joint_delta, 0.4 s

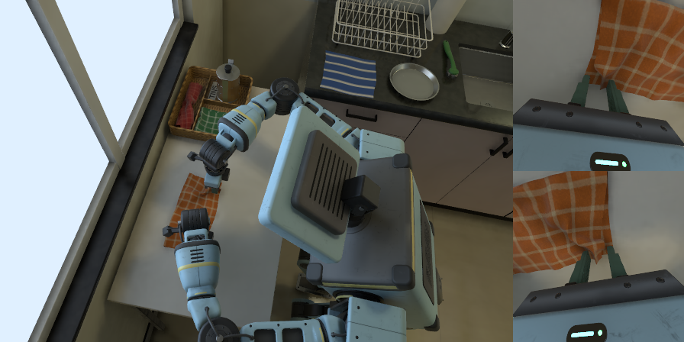R joints 129 35 -96 98 -86 87 -117, 535 -159 25, 0 0 -100, -1 -100 0, 32. L joints 127 21 -94 91 94 -87 70, 534 63 25, 0 -1 -100, -1 -100 1, 32. Torso joints 311. Base. Camera 368 420 1183, 3 -50 -87, -98 -19 7

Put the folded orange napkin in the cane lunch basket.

R500509500505499501496499 L501509502505501497497499 B500500500
